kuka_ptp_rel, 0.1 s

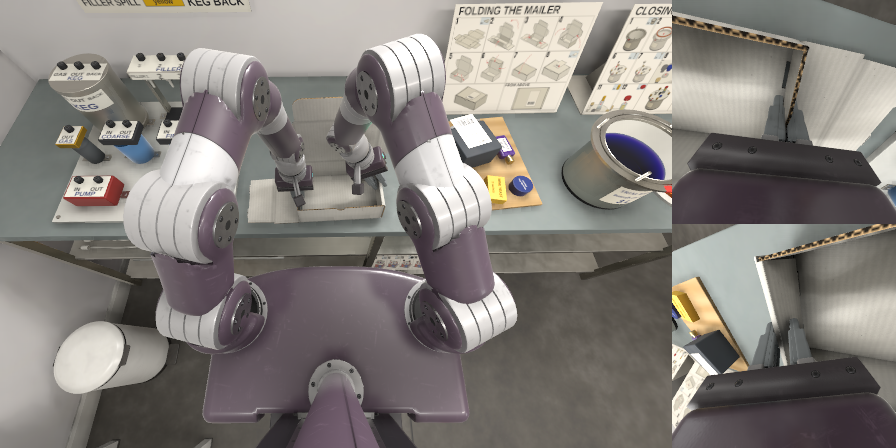R joints -25 51 -3 108 -40 42 56, 432 -122 63, 2 -46 -89, -5 89 -46, 18. L joints -13 31 35 96 0 18 16, 412 108 16, 1 0 -100, -6 100 0, 6. Torso joints 692. Base. Head 0 66. Camera 0 0 745, 41 0 -91, 0 -100 0

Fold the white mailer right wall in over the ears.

R: GRIP(0.0)
L: GRIP(0.0)
